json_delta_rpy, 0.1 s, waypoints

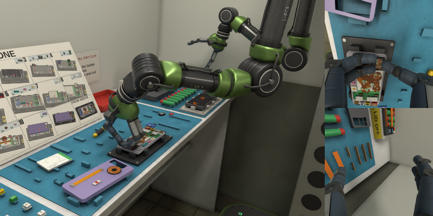R 502 -220 177, 76 0 -64, 64 0 76, 126, tips 0 -75 146, 12 74 147, -12 74 147. L 388 522 30, 0 0 -100, 100 4 0, 8, tips 0 13 129, 12 -12 130, -12 -12 131. Base. Camera -71 1110 425, 47 -81 -35, -86 -52 6

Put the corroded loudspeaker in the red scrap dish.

{"right": {"position": {"x": 0.1, "y": 0.3, "z": 0.1}, "rotation": {"roll": 0.0, "pitch": -0.1, "yaw": -0.1}, "thumb": {"thumb_x": 0.0, "thumb_y": -0.9, "thumb_z": -0.3}, "index": {"index_x": 0.0, "index_y": -0.1, "index_z": 0.0}, "middle": {"middle_x": 0.0, "middle_y": -0.1, "middle_z": 0.0}}, "left": {"position": {"x": 0.0, "y": -0.2, "z": -0.7}, "rotation": {"roll": 0.4, "pitch": 0.4, "yaw": -0.4}, "grip": 0.00, "thumb": {"thumb_x": 0.0, "thumb_y": -4.2, "thumb_z": -2.0}, "index": {"index_x": 0.0, "index_y": 3.1, "index_z": -1.9}, "middle": {"middle_x": 0.0, "middle_y": 3.5, "middle_z": -2.1}}, "base": {"forward": -0.2, "left": 0.7, "turn_left": 0.0}}
